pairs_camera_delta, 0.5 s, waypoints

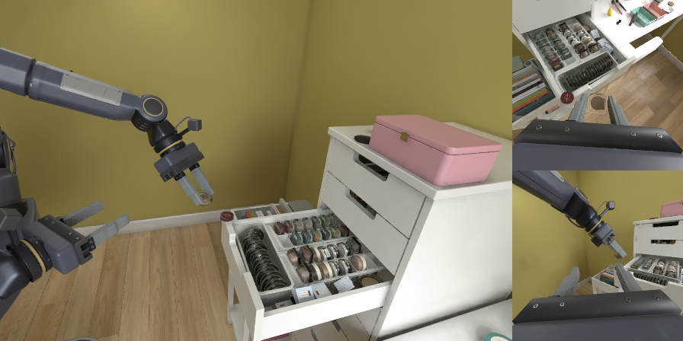R -288 85 546, 50 -39 77, 86 28 -42, 68. L -126 59 662, 53 84 13, -36 36 -86, 37. Camera 1393, 7 -89 -45

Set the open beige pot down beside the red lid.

R: position x=+0 y=+0 z=+1 rotation rx=+0.2 ry=-0.1 rz=-0.1 | L: position x=+62 y=+61 z=+46 rotation rx=+1.9 ry=-3.5 rz=-2.9 grip=-37
